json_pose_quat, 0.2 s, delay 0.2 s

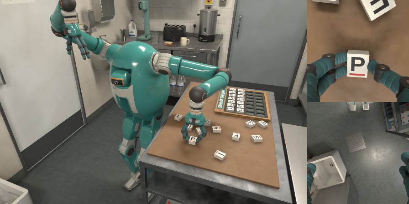R 370 -40 387, 0 0 -100, 0 100 0, 126, tips 0 -75 146, 12 74 147, -12 74 147. L 216 563 34, 1 -1 -100, -28 96 -1, 27, tips 0 22 145, 12 -22 146, -12 -22 146. Base. Camera 979 947 679, -68 -56 -47, -62 78 -2
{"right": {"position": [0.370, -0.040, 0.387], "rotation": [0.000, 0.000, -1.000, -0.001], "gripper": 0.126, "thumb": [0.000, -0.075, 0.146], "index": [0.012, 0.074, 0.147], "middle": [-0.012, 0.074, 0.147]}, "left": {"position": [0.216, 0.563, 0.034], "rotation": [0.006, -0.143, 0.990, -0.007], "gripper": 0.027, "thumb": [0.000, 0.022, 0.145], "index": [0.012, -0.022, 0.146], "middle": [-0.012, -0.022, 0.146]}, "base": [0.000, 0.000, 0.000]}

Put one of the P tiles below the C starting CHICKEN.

{"left": {"position": [0.212, 0.565, 0.048], "rotation": [0.006, -0.151, 0.988, -0.007], "gripper": 0.012, "thumb": [0.000, 0.012, 0.142], "index": [0.012, -0.013, 0.144], "middle": [-0.012, -0.014, 0.144]}}
